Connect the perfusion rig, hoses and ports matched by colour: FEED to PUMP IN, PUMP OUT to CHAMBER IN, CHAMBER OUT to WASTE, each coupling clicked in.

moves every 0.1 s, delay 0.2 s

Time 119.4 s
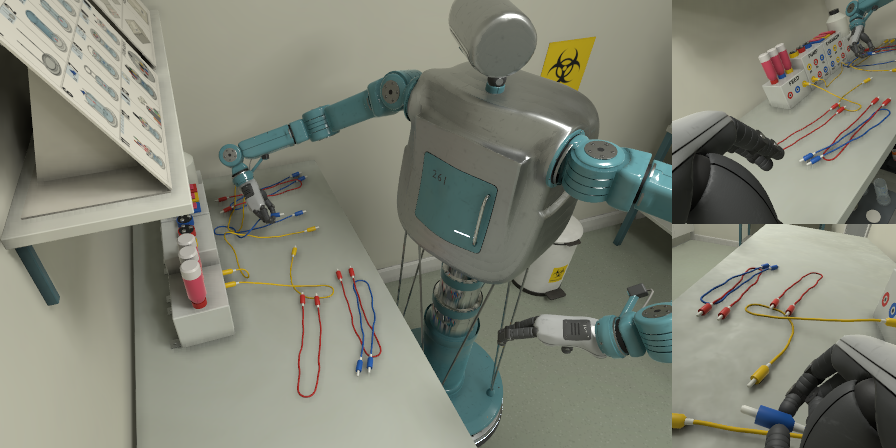C539 R455727533551586509509505401003t518534606i518557608m506545562e491666568 L593681386491592537598515487096t515512623i521394624m504394625e682624394

R496499497501513500500t500507496i501493496m500500501
R494499494502523500500t501508496i502492496
R492498491502532500500t501509496i502491496
R491497490502539500500t501510495i502490495
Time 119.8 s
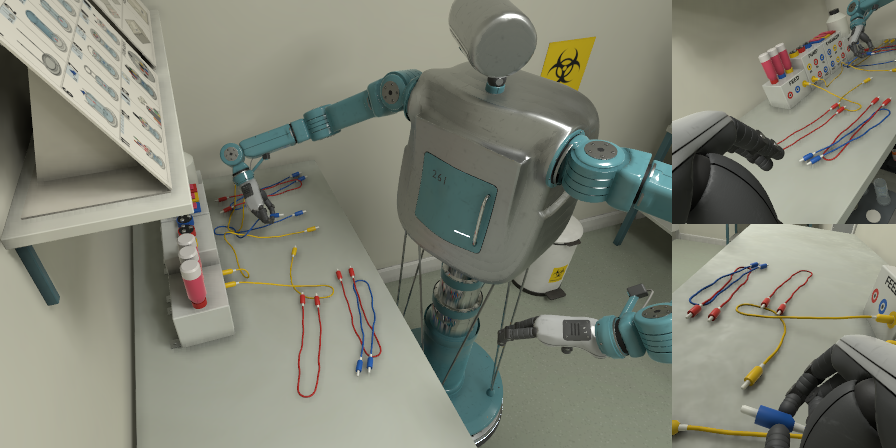C539 R454727532552585504496507400002t517534606i518557608m506545562e494666572 L593681386491592537598515487096t515512623i521394624m504394625e682624394

R491496489502541500500t501512494i501488494
R491497489502542500500t502514492i502487492
R491497489501542500500t502516491i503485491
R491497489501542499500t502518489i503484490
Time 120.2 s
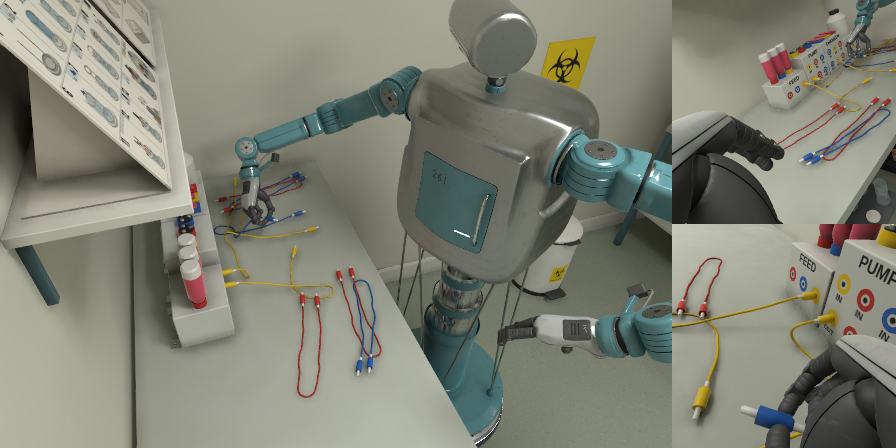C539 R450726527547586479445510417002t517534606i518557608m506545563e505666583 L593681386491592537598515487096t515512623i521394624m504394625e682624394

R491498488501542498500t502520488i504482489
R491499487501541498500e517504507
R492500487500540499500e520520495
R491502487500541499500e524537481
